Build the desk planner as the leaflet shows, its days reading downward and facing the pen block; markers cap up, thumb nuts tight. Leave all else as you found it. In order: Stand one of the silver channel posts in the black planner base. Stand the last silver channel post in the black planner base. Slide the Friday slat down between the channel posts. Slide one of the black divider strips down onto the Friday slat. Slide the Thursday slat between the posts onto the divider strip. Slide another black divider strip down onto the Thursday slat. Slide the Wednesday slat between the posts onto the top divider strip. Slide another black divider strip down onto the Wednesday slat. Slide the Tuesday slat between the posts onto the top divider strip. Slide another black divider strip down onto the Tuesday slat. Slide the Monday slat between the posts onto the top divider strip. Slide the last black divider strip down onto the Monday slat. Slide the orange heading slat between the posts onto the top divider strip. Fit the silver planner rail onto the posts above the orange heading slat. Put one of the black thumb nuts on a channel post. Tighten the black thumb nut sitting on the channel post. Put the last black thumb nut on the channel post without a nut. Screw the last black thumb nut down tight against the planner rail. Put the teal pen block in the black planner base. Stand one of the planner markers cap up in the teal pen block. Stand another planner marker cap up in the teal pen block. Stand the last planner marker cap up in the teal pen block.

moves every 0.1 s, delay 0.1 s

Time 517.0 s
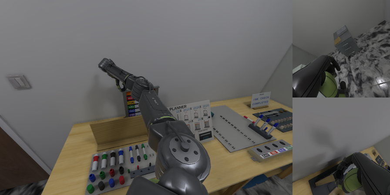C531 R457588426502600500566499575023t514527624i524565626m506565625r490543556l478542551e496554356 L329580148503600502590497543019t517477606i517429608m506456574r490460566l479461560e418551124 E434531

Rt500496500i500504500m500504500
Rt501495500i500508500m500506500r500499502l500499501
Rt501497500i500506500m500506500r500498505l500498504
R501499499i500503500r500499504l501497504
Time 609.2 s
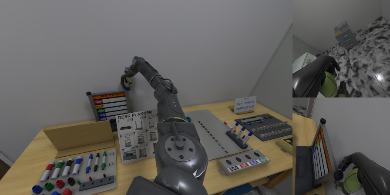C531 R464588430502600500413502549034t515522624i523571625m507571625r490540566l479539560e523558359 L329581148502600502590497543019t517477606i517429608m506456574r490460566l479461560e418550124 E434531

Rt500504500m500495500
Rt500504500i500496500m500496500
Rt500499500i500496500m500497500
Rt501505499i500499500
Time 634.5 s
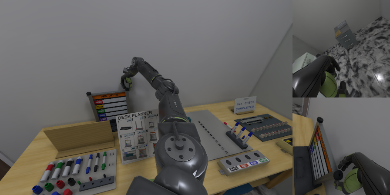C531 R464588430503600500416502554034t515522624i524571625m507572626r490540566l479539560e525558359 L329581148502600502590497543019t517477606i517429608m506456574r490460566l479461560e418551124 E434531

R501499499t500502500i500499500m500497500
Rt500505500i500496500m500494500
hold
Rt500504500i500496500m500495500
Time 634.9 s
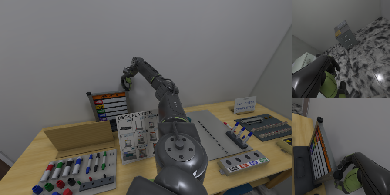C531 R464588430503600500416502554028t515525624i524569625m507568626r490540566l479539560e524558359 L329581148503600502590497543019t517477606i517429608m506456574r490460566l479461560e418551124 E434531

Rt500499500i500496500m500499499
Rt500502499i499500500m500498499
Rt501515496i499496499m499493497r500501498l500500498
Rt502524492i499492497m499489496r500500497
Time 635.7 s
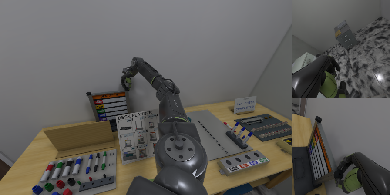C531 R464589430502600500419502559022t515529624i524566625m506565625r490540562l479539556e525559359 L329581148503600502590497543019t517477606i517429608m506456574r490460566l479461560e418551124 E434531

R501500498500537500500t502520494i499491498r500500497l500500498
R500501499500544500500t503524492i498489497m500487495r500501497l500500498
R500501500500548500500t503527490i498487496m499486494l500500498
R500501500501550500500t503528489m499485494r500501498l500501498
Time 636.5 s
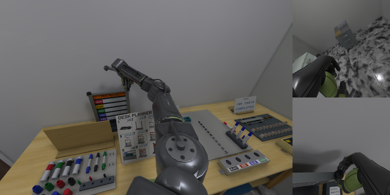C531 R464588430501600501536499593021t514529624i524565625m506565625r490541557l478541552e515559359 L329581148503600502590497543019t517477606i517429608m506456574r490460566l479461560e418551124 E434531

R502501499500527499500t504526490m500486494r500501499
R502501499500515499500t504524491i498488496
Rt504523492m500487495r500502499
Rt503523492i499489497
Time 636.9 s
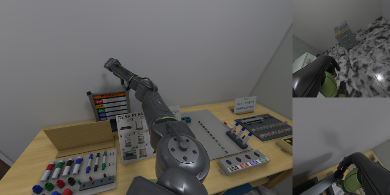C531 R464588430502600501565498576021t514529624i523565625m506565625r490542556l478541551e501556357 L329581148503600502590497543019t517477606i517429608m506456574r490460566l479461560e418551124 E434531

hold
Rt503521493i499490497m500488496
Rt501510497i499495498m500494498
Rt500499500i499500500m499500500
Rt500498500i499502500m500502500
Rt500496500i500504500m500504500
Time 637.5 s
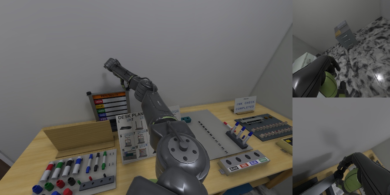C531 R464588430502600501566498575024t515527624i524566625m506566625r490543556l478541551e500556357 L329581148503600502590497543019t517477606i517429608m506456574r490460566l479461560e418551124 E434531

Ri500505500m500504500
Ri500503500m500503500
Rt500498500i500500501r500499501l500499501
R501498499i500499500
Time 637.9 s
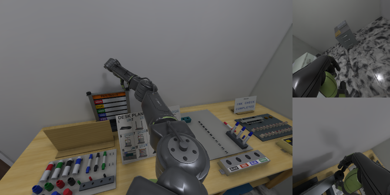C531 R464588430502600501565498576031t515524624i524571625m506570625r490543556l478541551e500556357 L329581148503600502590497543019t517477606i517429608m506456574r490460566l479461560e418551124 E434531

R501498499500496501500r500498503l500500503
R501499499500489500500i500501500r500497504l501499503
R502499499499477500500m500501500r500499506l501498504
R501499499499464500500t501499501r500500504l501499505
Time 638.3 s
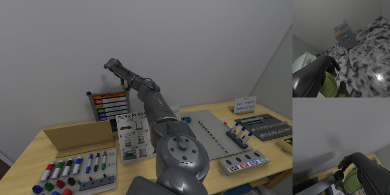C531 R464588430502600501556498583033t514523624i524570625m506571625r490540560l478540554e503557358 L329581148503600502590497543019t517477606i517429608m506456574r490460566l479461560e418551124 E434531

R502499499499456500500r500499503
R502499499499453501500r500500502e543500501
R501498499500452501500r500500502l500500502
R500498499500452501500r500500502
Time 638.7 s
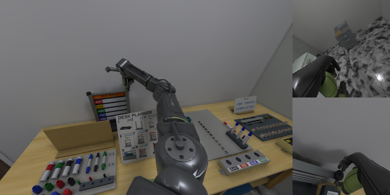C531 R464589430502600500493500600034t515522625i524571625m506572625r490540564l479539559e521559359 L329581148502600502590497543019t517477606i517429608m506456574r490460566l479461560e418551124 E434531

R500499499499452500500
R501499500500454500500r500500501
R500498500500463501500
R500498499500475501500
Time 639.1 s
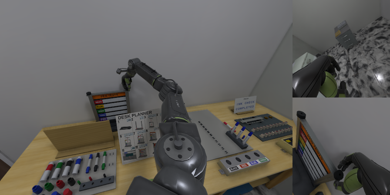C531 R464589430502600500431501572034t515522625i524571625m506572625r490540566l478539560e528559358 L329581148503600502590497543019t517477606i517429608m506456574r490460566l479461560e417551124 E434531

R501498499500486501500
hold
R501499498500499500500
hold
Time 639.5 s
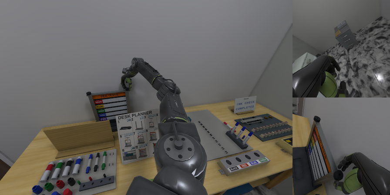C531 R464588430501600500419501559034t515522625i524571625m506572625r490540566l478539560e526559359 L329581148503600502590497543019t517477606i517429608m506456574r490460566l479461560e418551124 E434531

R501499499t500502500i500499500m500499500
Rt500506500i500495500m500495500
hold
Rt500505500i500495500m500495500
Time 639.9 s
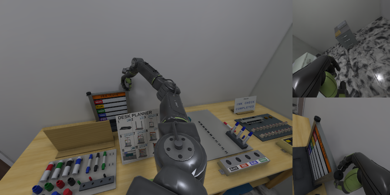C531 R464589430502600500419501559028t515525625i524568625m506569625r490540566l478539560e526559359 L329581148503600502590497543019t517477606i517429608m506456574r490460566l479461560e418551124 E434531

Rt500503499i500499500m500499499
Rt501515495i499494498m500494497r500500498l501500498
Rt502526491i498489496m500489495r500500497
Rt503530488i498486495m500487494r500500497l501500497
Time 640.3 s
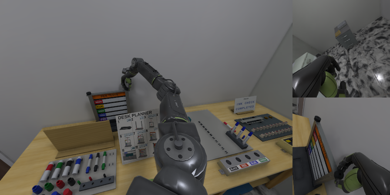C531 R464589430502600500419501559023t515529624i524566625m506566625r490540565l479539559e526559359 L329581148503600502590497543019t517477606i517429608m506456574r490460566l479461560e417551124 E434531

Rt503528489r500500497
R500498499500504500500t503528489i498485495m499486495r500500497l501500497
R500498499500511500500r500500497
R501498498500523500500r500500497l500500498
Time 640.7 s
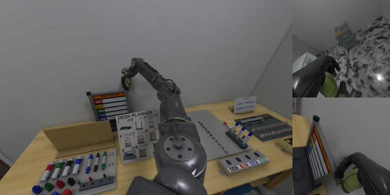C531 R464589430502600500422501563021t515530624i524565625m506566624r490540561l479539556e526559358 L329581148502600502590497543019t517477606i517429608m506456574r490460566l479461560e417551124 E434531

R501498498501536500500i498486496r500501497l500500498
R501498499501544500500t504526490m500487495l500500498
R500499499500547500500e486499502
R500499500500548500500t504525491i498487496m500488495r499501498l500501498
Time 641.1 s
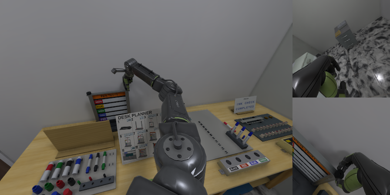C531 R464589430502600500466501594021t514530624i524565625m506566625r491541558l479539553e528559358 L329581148502600502590497543019t517477606i517429608m506456574r490460566l479461560e417551124 E434531

R500498500501549500500t505524492i498488496m500488496
R501499500501548500500t505523492m500489496r500501499
R501499499500546500500t505522493i497489497r500502499l500501499
R501499499500538500500t505521493
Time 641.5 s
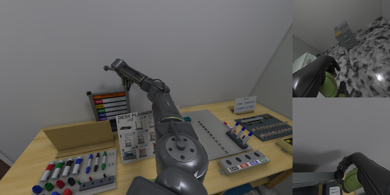C531 R464588430502600501537499593021t514529624i525565625m506566625r490541556l478540551e515559359 L329581148503600502590497543019t517477606i517429608m506456574r490460566l479461560e418551124 E434531

R502499498500526500500i498490497m500490496
R502499498500515500500t505520493l500501500
Rt506520494
Ri498491497
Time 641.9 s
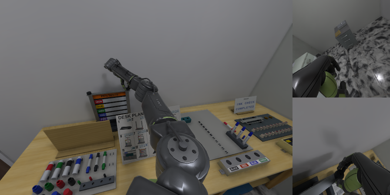C531 R464588430502600500565499576021t513529624i524565625m507566625r490543556l478542551e501557357 L330581148503600502590497543019t517477606i517429608m506456574r490460566l479461560e418551124 E434531

hold
Rt507519494m499491496
Rt503509498i499496499m500496499
Rt500499500i500501500m500501500
Rt500498500i500503500m500502500
Rt501496500i500504500m500504500
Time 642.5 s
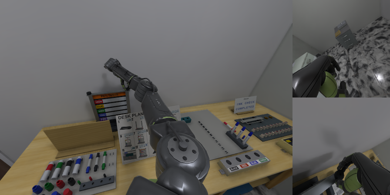C531 R464588430502600500565499576025t512527624i524565625m507567625r490543556l478542551e500557357 L329581148503600502590497543019t517477606i517429608m506456574r490460566l479461560e418551124 E434531

Rt501493500i500508500m500507500r500498502l500499502
Rt502493500i500506500m500505500r500499504l500499503
Rt502496500r500497505l501498505
Rr500499506l501499503
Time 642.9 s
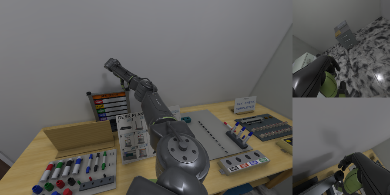C531 R464588430502600500566499576038t514520624i524573625m507573625r490542559l478541553e500557357 L329581148503600502590497543019t517477606i517429608m506456574r490460566l479461560e418551124 E434531

R501499500500495500500t501501500r500500504l501498503
R501499499500488500500r500500504l501499503e516500503 Le499501501
R502499499500476500500r500500502
R502498499500463500500r500500502
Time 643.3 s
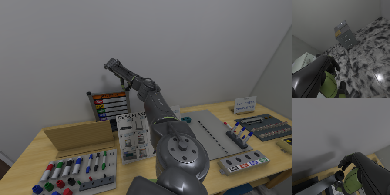C531 R464589430502600500555499583038t515520624i524573625m507573625r490540564l479539558e503557358 L329581148503600502590497543019t517477606i517429608m506456574r490460566l479461560e418552124 E434531

R502499499499454500500l500500501
R501498499499450500500r500500501l500500501
R500498499499451501500
R500498499499452501500
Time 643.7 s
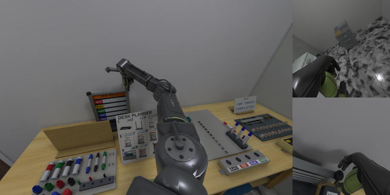C531 R464589430503600500490500599038t515521624i524573625m507573625r490540566l479539559e522559359 L329581148502600502590497543019t517477606i517429608m506456574r490460566l479461560e417552124 E434531

R501498500500460501500
R501498500501473501500
R501499499500485501500
hold
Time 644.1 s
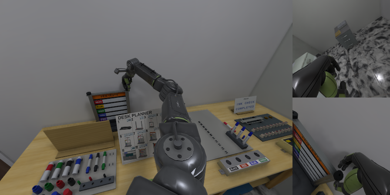C531 R464589430502600501442501581038t515521624i524573625m507573625r490540566l479539559e529559358 L329581148503600502590497543019t517477606i517429608m506456574r490460566l479461560e417552124 E434531

hold
hold
Rt500511500i500489500m500489500
Rt501509499i499496500m500496500r500500499
Rt500504500i500497500m500496500r500499500
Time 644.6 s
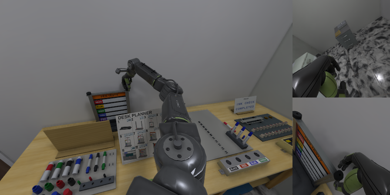C531 R464589430502600500440501580033t515523624i524571625m507571625r490540566l479539559e529559358 L329581148503600502590497543019t517477606i517429608m506456574r490460566l479461560e417552124 E434531

Rt500501500i500499500m500498500
Rt501514496i499491498m499491497r500500499l500500499
Rt503528490i498485496m499485494r500500497l501500497
Rt504535485i498483494m499483492
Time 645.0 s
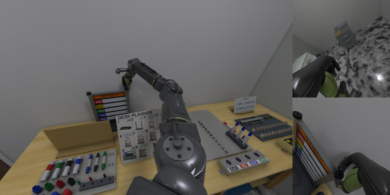C531 R464589430502600500440501580024t515527624i524566625m506567625r490540566l479539559e529559358 L329581148503600502590497543019t517477606i517429608m506456574r490460566l479461560e417552124 E434531

Rt504533486r500500497l501501497
Ri497483494m499483493r500500497
Rt502525491i497488496m500486495r500500497l500500498
Rt502523492i498489497m500487495r500500497l500500498
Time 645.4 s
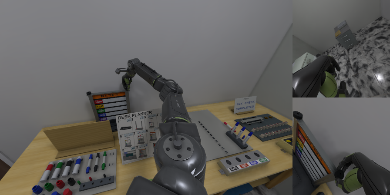C531 R464589430502600500440501580021t515529624i524565625m505566625r490540561l479540555e529559358 L329581148503600502590497543019t517477606i517429608m506456574r490460566l479461560e417552124 E434531

R501498500t502526490i498487496m500486494l500500498
R501498500501504500500t502523492i498488497m500488495r500501497l500501498
R501498499501512500500l500501498
R501498499500521500500
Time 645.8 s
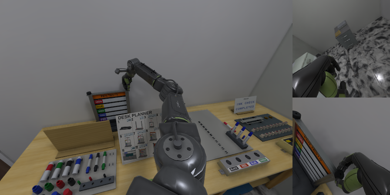C531 R464589430502600501444500583022t515529624i524565625m506566625r490540558l479540553e529559358 L329581148503600502590497543019t517477606i517429608m506456574r490460566l479461560e417552124 E434531

R501499499500527500500m499487495r499501499l500501499
R501499499500531500500t506526490i498488495m499485494e488498502
R502498499500532500500t508529488i498487495m499483493r500501499
R502498500500529500500t510532487i498486495m499482492r500502499
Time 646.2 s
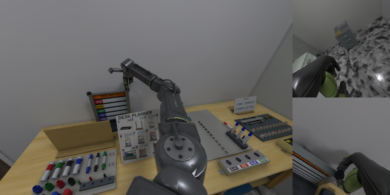C531 R464589430502600500482500598021t510529623i524563625m507567625r490541557l478541551e527559359 L329581148503600502590497543019t517477606i517429608m506456574r490460566l479461560e418552124 E434531

R502498500500523500500t512532486m498481492
R502498499500515500500t513533486i497487495
Rt514532487
Rt515530488i496488496
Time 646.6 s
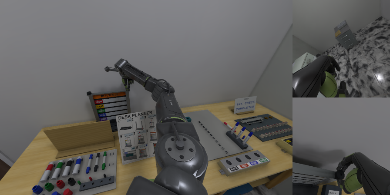C531 R464589430502600500510500599019t508530623i525562624m506567625r490543556l478541551e520559359 L330581148503600502590497543019t517477606i517429608m506456574r490460566l479461560e418552124 E434531

R503498500500501500500t515529488i496489496m499483493
R502498500t515527490i497490497m499484494
Rt515526490m499485494
R502499499500505500500
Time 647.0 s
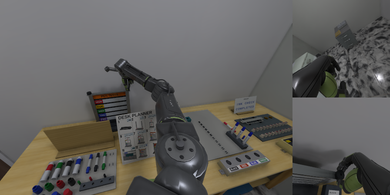C531 R464589430502600500511500599020t510529623i524563625m506566625r490543556l478541551e520559359 L330581148503600502590497543019t517477606i517429608m506456574r490460566l479461560e418552124 E434531

R502499499500513500500t514525491
R502499499500518500500m500486494
R502499500500519500500
R502499500500514499500
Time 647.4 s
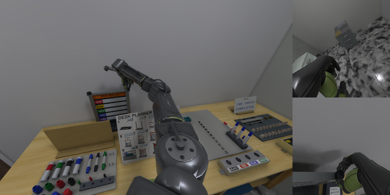C531 R464589430501600500529499596021t512529624i524563625m506566625r490543556l478541551e516559359 L329581148503600502590497543019t517477606i517429608m506456574r490460566l479461560e418552124 E434531

R502499499500507499500
R502499499500503500500
Rt504525491m500485494
Rt504526490
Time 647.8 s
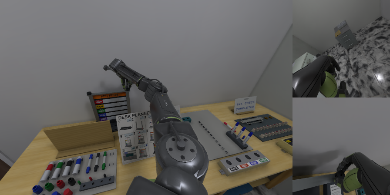C531 R464589430502600500538499592018t520530624i524560624m506566625r490543556l478541551e512559359 L330581148503600502590497543019t517477606i517429608m506456574r490460566l479461560e418552124 E434531

R503498500500503500500t497525490i498491496m500483493
R502498500500506500500t495522492i498492497m500484494
R502498499501508500500t494521493i499493498
R502498499501509500500t494520493i499495499m499487495
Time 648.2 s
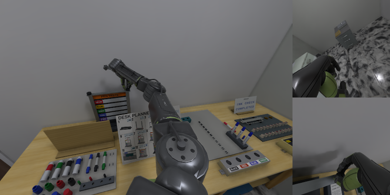C531 R464589430502600500544499590013t523533623i522557623m506564625r490543556l478541551e510559358 L330581148503600502590497543019t517477606i517429608m506456574r490460566l479461560e418552124 E434531

R503499499500507500500t494517494i500498499m499489495
Rt493513496i500501500m500491497
Rt493509497i500502500m501492497
Rt492507498i500502501m500493498
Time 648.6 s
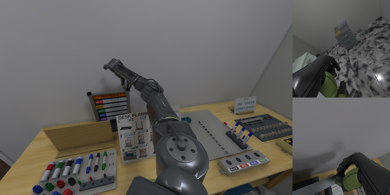C531 R464588430502600501551499586015t521532624i523559624m506565626r490543556l478541551e507558358 L330581148503600502590497543019t517477606i517429608m506456574r490460566l479461560e418552124 E434531

Rt492507498i500502501
R503500500500497500500t496504499i500501500m500497499
R502500500500492500500t501501500i500499499m500501500
R503500499499490500500t501499500i500501500m500503500
R503500499499491500500t499497500i500504500m500505500
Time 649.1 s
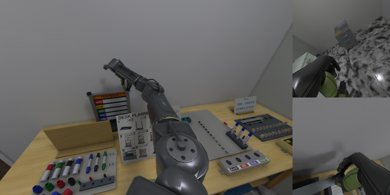C531 R464588430502600501547498588018t521530624i523560624m506565626r490543556l478541551e509559358 L330581148503600502590497543019t517477606i517429608m506456574r490460566l479461560e418552124 E434531

R502500500500493500500t496488500i500512501m500511500r500499502l500499502
Rt492485500i501514501m500510500r500499504l501497503
Rt491486499i501512501r500497505l500498505
Rt495494499r500499506
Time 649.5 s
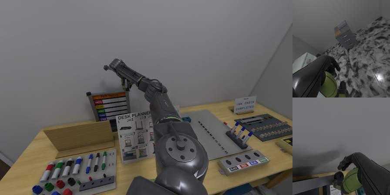C531 R464589430502600501539499592038t519519625i523570625m506575626r490542558l478540553e511559359 L329581148502600502590497543019t517477606i517429608m506456574r490460566l479461560e418552124 E434531

Rt499501500i500503500l500500502
Rr500501503l501500502
Rr500500502
Rr500500502l501500502
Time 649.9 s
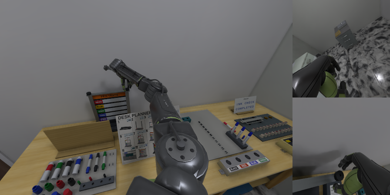C531 R464589430502600500538499592047t515515624i524577625m506577626r490541564l478539557e511559359 L329581148503600502590497543019t517477606i517429608m506456574r490460566l479461560e418552124 E434531

R501499499500499500500t500501500m500499500l500500502
R501499499500494500500t500510499i500495500m500495499r500499500l500500501
R501498499500487500500t500504500i500496500m500496500r500500501l500500501
R501498499500478500500t501513498i499493499m500493498r500500499l500500499
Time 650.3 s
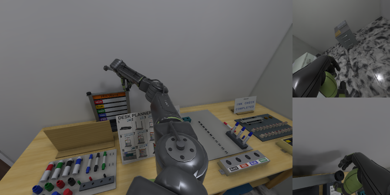C531 R464589430502600501532499595039t515521624i524574625m506575625r490540566l479539559e513559359 L329581148503600502590497543019t517477606i517429608m506456574r490460566l479461560e418552124 E434531

R501499499500470500500t500502500i500498500m500499500r500500501l501500500e527499501
R502499499499467500500t500497500i500501500m500501500
R502498499499469500500t499494501l500500501
R501498499500476501500
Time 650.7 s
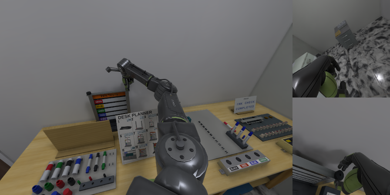C531 R464588430502600500489500599035t515523624i523572625m506573625r490540566l479539559e523559359 L329580148503600502590497543019t517477606i517429608m506456574r490460566l479461560e417552124 E434531

R500499499500485501500
R500499499500493500500
hold
hold
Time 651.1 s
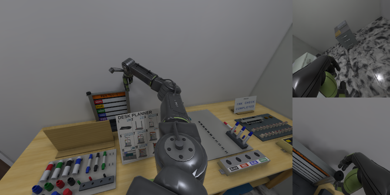C531 R464588430502600500470500595038t515520624i523573625m506573625r490540567l478539560e527559358 L329581148503600502590497543019t517477606i517429608m506456574r490460566l479461560e417552124 E434531

hold
R502498500t500508500i500494500m500494500
R503498500t500505499i500499500m500499500r500500499
Rt501516497i500493499m500494499r500500497l501500498
Rt500499500i500496500m500496500r500500499l501500500
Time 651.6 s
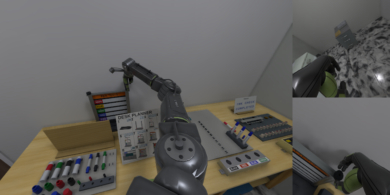C531 R464588430502600500470500595030t515525624i523570625m506570625r490540566l478539560e527559359 L329581148503600502590497543019t517477606i517429608m506456574r490460566l479461560e417552124 E434531

R501499499r500500501
R501499499500501500500t500501500i500499500m501500500r500500501l500500501
R501499499500507500500t501518496i499494498m500495498r500500499l500501499
R501499499500513500500t503531489i498488496m499489495r500500497l500500497
